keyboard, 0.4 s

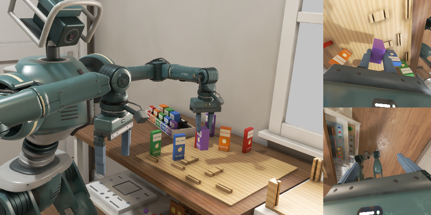R -101 404 866, 0 100 0, -39 0 -92, 110. L 184 496 1374, 0 100 0, -97 0 -26, 34. Base. Camera 647, 1 29 96, 100 -4 0

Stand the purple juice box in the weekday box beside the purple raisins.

L> a16 r32 w77 q2 x3
